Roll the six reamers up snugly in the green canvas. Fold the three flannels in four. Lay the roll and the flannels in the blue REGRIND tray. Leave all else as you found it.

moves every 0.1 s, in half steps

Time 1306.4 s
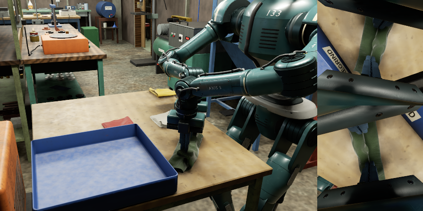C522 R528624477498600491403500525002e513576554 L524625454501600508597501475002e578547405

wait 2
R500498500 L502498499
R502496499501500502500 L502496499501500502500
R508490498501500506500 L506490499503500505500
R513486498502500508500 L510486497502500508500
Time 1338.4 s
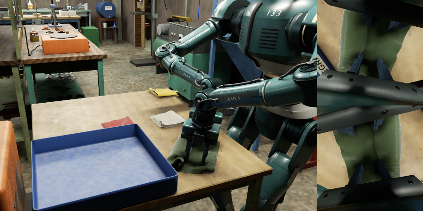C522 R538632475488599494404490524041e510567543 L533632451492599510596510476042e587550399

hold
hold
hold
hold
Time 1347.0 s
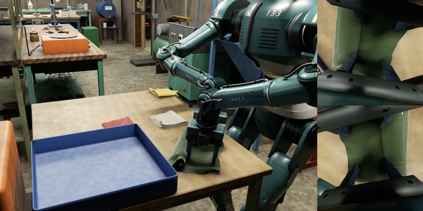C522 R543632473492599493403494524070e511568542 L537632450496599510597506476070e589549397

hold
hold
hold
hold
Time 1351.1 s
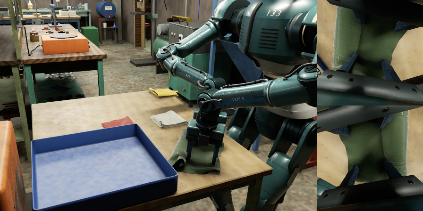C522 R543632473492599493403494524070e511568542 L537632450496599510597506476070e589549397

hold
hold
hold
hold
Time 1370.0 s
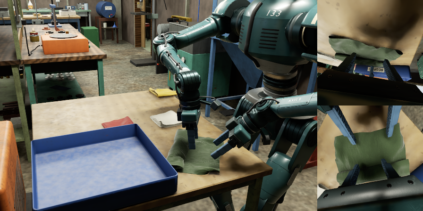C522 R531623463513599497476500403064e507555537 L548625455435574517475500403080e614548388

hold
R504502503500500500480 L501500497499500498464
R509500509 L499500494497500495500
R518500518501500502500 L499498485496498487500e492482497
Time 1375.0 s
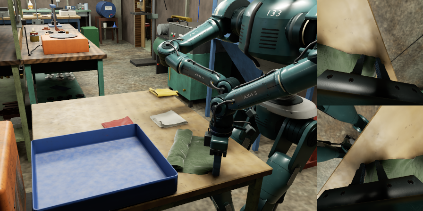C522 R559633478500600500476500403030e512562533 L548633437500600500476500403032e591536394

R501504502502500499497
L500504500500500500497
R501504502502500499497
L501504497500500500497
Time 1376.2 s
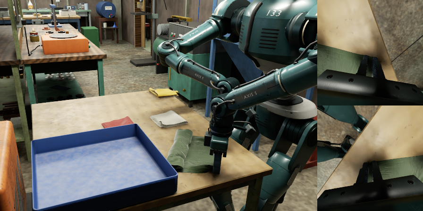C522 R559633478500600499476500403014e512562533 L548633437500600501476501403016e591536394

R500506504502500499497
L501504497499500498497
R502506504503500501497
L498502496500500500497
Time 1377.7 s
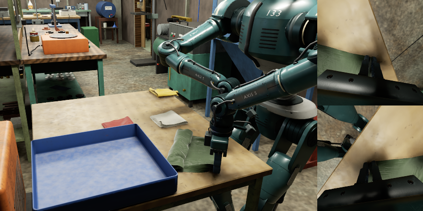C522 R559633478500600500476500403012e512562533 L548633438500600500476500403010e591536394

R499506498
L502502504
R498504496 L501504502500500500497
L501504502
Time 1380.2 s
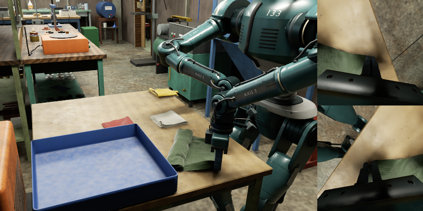C522 R559631476500600500475500403011e512561532 L549632439501600500476500403002e591535394

R516496496500500500497 L515496495
R520498495500500500497 L518498495
R521498496500500500497 L520500495
R521498496500500500497 L521498494
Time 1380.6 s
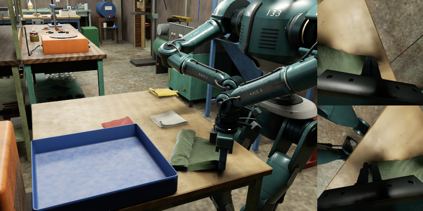C522 R563631476500600500475500403011e513562530 L552631438500600500476500403002e594534392

R520498495500500500497 L521498494
R520498495500500500497 L519498493
R514500497500500500497 L513500496
R510500497499500498504 L508500498
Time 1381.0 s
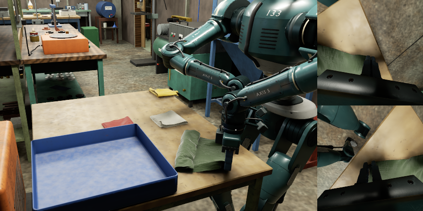C522 R567630475500600500475500403011e515563527 L556631437500600500476500403002e597534391

hold
hold
hold
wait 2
R498496501498502501500 L500498500500498500500
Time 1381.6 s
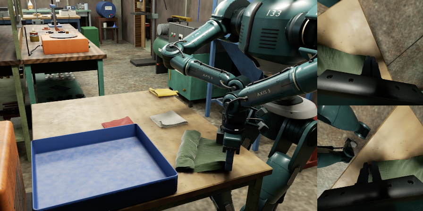C522 R567630475501600500475500403011e515563527 L557631437501600500476500403002e597534391

R496492502 L498492501502496499500
R493482504496506502500 L494482501504492498500
R488472504494512501500 L487472502504490498500
R485464505492514502500 L486466503506486499500
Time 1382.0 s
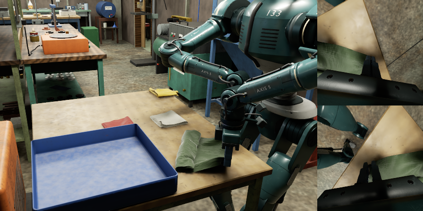C522 R565625475500600496469496405011e513561529 L555626437501600502482503402002e598532390

R483462506490516503500 L484462504506484499500
R483462506490518503500 L482462505505482497500
R480464505489518501500 L479464504505480497500
R477468507488522499500 L478468505507476496500
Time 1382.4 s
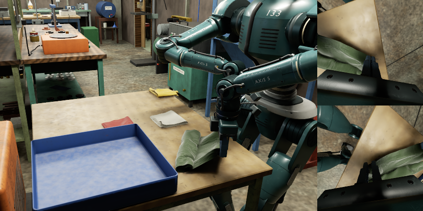C522 R561617477498599488457488410011e510558534 L551618438502600507496507400002e599529390

R477470507488526499500 L476470505507472496500
R474470506487528500500 L476472505506472495500e489486505
R474470506486530498500 L474472506506470495500
R473472509485530496500 L474472506506470495500
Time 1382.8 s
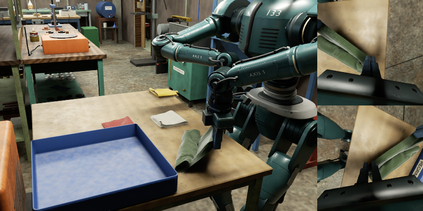C522 R555611478495598479439480423011e506557542 L545612439504599513518512402002e597527391

R473476509485530496500 L474474506506470495500
R472478507487530496500 L471478505506468495500
R470482508486532494500 L470482506507468492500
R467488510486532494500 L468488507507466492500
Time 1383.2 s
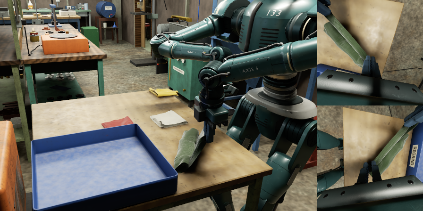C522 R550607480493595470424476439011e504558552 L540608440505598518538515409002e594527392

R465490511487532491500 L468490507504466491500e479498511
R467490510487534491500 L468490507503466492500e474492515
R467492510485532492500e498506550 L466490508503466492500
R470494511487530491500 L470492506504468491500
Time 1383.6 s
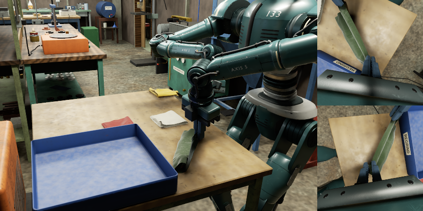C522 R541605482491591461410476465011e503559562 L532606443507597525563515423002e589526395

R473492509489528492500 L472492503504470494500
R484496508493518495500 L480496501502480495500
R491496504496510497500 L488498499499490498500
R496500502499504498500 L496500497498496501500
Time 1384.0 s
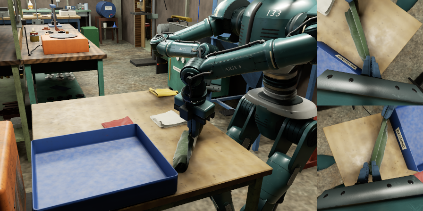C522 R538604483489590457405477477011e504560569 L529605443508596527572514432002e586527396

R499502503
hold
hold
hold
R499502503502502499500 L498500496498498501500
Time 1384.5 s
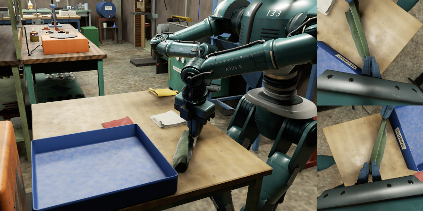C522 R538604483489589457405478478011e504560569 L529605443507596527572514432002e587527396

R497502504501504497500 L494502496497494499500
R489506505499510494500 L487506500496488497500
R481510507496518491500 L481508503496480496500
R473512509495524489500 L475510504496474496500
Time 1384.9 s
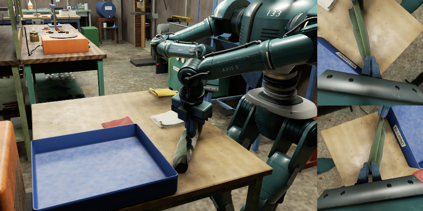C522 R536604483489589456403480483011e505561572 L527606444507596527577512437002e584527398

R471512510496526487500 L472512503493472495500
R471514510496526487500 L470512504493472495500
R473514509494526487500 L470512504493472495500
R473514509494526487500 L472514503493470495500
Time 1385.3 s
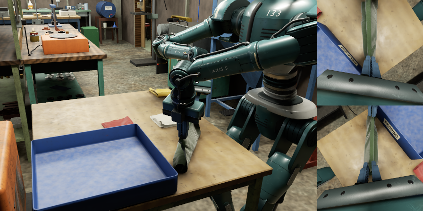C522 R529607485489588453401490505011e507563579 L520608446506597525590506456002e579528402

R472514512496526487500 L474514502493470495500
R474516511496526487500 L474516502493470495500e479502520
R476520510495528485500 L476516501493470495500e479500520
R477522507495530485500 L478520500493468495500e481498521
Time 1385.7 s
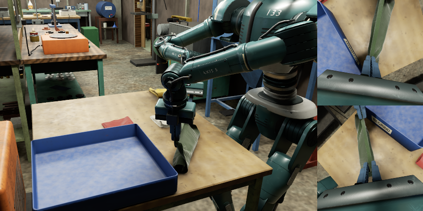C522 R524610486488586451403501525010e509565585 L515611447506597523597499477002e574529406

R479524508495530485500e511514517 L480522501492466497500
R481526507494530483500 L483522502493466495500
R480522505492530484500 L481518503493466495500
R485528505495528485500 L486524503493468495500
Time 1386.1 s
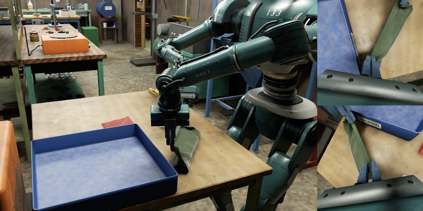C522 R519615487488585450412514545010e512568588 L511616447505598520600495502002e570530410

R485526505495528485500 L486524503494468496500
R488528504496528484500 L489526501494468496500
R491530504496528484500 L492526502494468496500
R495528503496526484504 L493522499494470496500
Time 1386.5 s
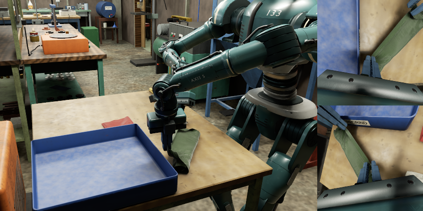C522 R517621488487585449426526562010e515571590 L509621448504599517596492526002e567533414

R495526503497524486500 L496520500495474498500
R496518502497516490500 L497516499497482499500
R498510501500508496500 L497508499497490499500
R498504501
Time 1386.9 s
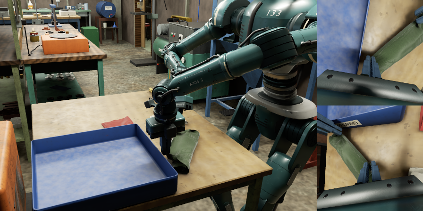C522 R516625489487585449435532569010e517574591 L508625448503599515592491539002e566534415

R500502500500500500500 L500500500
L500500500500500500500
hold
hold
hold
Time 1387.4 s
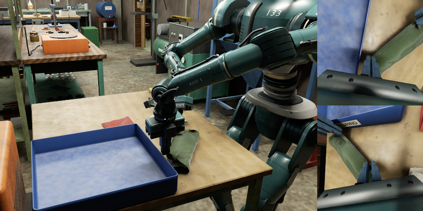C522 R516625488487585449436532570010e517574591 L508625448504599515591491540002e566534415

R501502502500502500500 L500502500
R501504502499502498500 L502504499500498500500
R501508502500504496500 L502508499500496500500
R500512500500506496500 L501512497497492499500
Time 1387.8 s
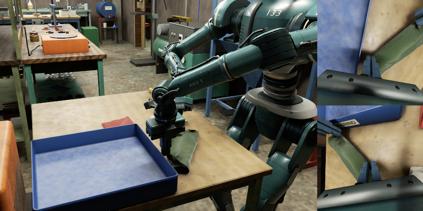C522 R516626489487585449438533571010e517574591 L508625448503599515591491541002e566535415

R502512499498508496500 L501516497497492499500
R503512501498508496500 L502516499497492499500
R504512500500506496500 L504514500497492499500
R506514499500506496500 L504514498500494500500
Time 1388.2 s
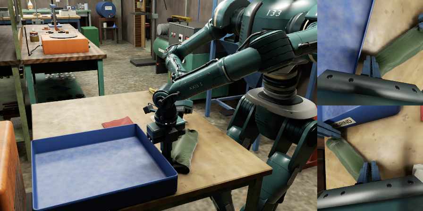C522 R516629488487585449443536574010e519576591 L509629448504599513588490547002e566536416

R506512499499506498500 L505514497500494500500
R508510498499504498500 L505512497500494500500e500498500
R509508500501504497500 L504508498
L502506499500498500500
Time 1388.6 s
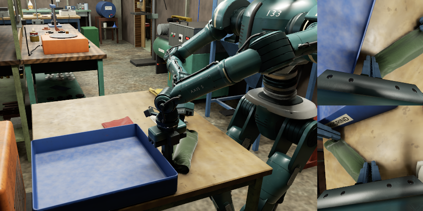C522 R518631488487585449446537575010e520578591 L510631448503599514586490550002e566537416

R503502501
hold
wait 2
R501502502499500498511 L500502500497500499511
hold
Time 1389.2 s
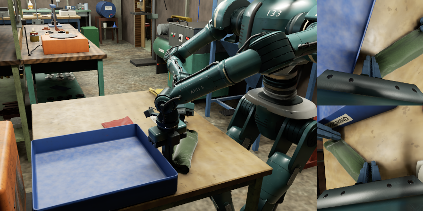C522 R518631488487585449446538576010e520578591 L510631448503599514586490551004e566537416

L499500498500500500500
R497506504 L500500500
hold
hold
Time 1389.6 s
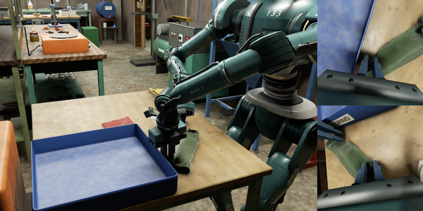C522 R518630488487584448446539575019e520578591 L510632447503599514586490551013e566537416

R497506504503500501500
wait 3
R496506506 L498498501
R496504509 L498496501
R496500513504502500500e494490505 L499488498
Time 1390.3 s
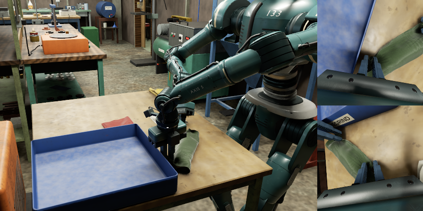C522 R518630488487584448446538575020e520578591 L510631447503599514586490551013e566537416

R497492517 L499480498
R501482515504500500500 L498472496501502502500
R504474513505496502500 L500470496499504503500
R506474513510492502500 L503474492498508501500
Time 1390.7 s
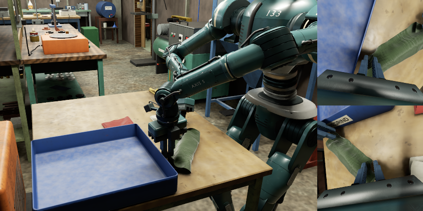C522 R518628491487586450446536576021e519576593 L510627447503599514586491550013e567533414

R509478509514488502500 L504480491496512502500
R511484504516484501500 L504484491495516503500
R512486501519482502500 L504486491495518503500
R510486502521482501500 L506488490495518503500
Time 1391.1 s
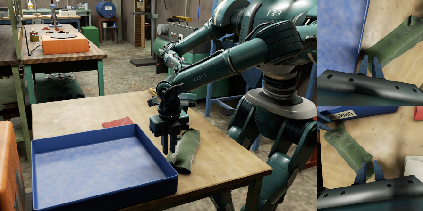C522 R520623493491591460437526574021e515573589 L511622445502599510591494540013e568530413

R511486499521482501500 L506488490495518503500
R511488499521482503500 L506488490495518503500e500480500
R512488501521482503500 L507490492496520502500e500482500
R512490501518482500500 L507490492496520502500e504488496
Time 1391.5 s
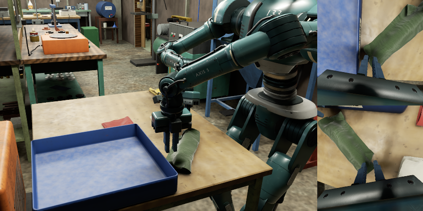C522 R523620493494596473428514568021e511571580 L512619443501600506596497527013e569526412

R513492500516480501500 L509492491496520502500
R513494498514478502500 L511494490496522502500
R513494498513476500500 L512494487496524502500
R511496499513476498500 L512496487498524501500
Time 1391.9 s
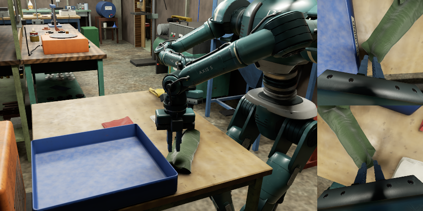C522 R526619493496599483418507556021e509569574 L514618441501600504599499511013e571525410

R513496498513476498500 L511496490498524501500
R513496498513476500500 L511496490496524502500
R513496498512476501500 L513496489496524500500
R513494498511476499500 L513496489497524499500
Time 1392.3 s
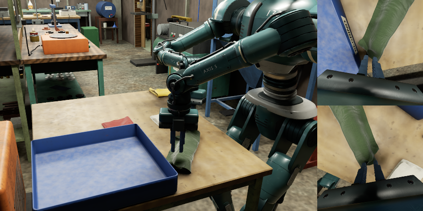C522 R528618492499600492409502541021e507568568 L517617439500600501600500493013e573524408

R513496498513476498500 L513496489498524501500
R511496499511480499500 L509496491498520501500
R509496500509484500500 L508498494498516501500e504488498
R506498499504490500500 L505498497500510500500e502492499
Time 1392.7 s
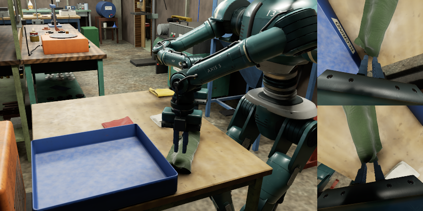C522 R531617492500600500404500527021e507567563 L519616437500600500598500478013e575523406

R502500499503494501500 L504498498500506500500
hold
R500500500
hold
hold
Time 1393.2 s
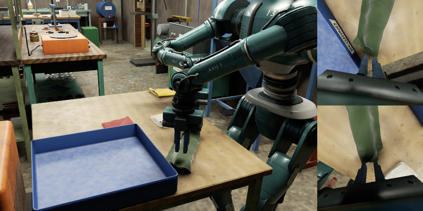C522 R531617492500600501403500524021e507566562 L520616437500600500597500475013e575522406

R500500500500500500540 L500500500500500500540
R500500500500500500540 L500500500500500500540
R500500500500500500540 L500502500500500500540
R500500500500500500540 L500502500500500500539
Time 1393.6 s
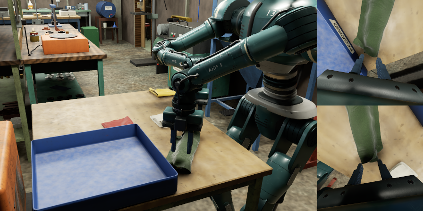C522 R531617492500600501403500524047e507566562 L520616437500600500597500475040e575522406

R500502500500500500537
hold
R500500500
hold
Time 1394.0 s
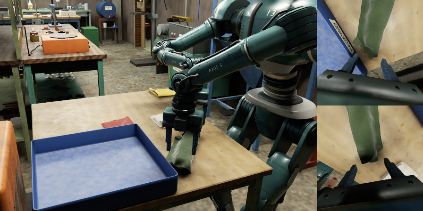C522 R531617492500600501403500524080e507566562 L520616437500600500597500475066e575523406

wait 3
R501502497 L500502500
R501504497 L500504500
R501506497 L502508499
R503508496 L502508499
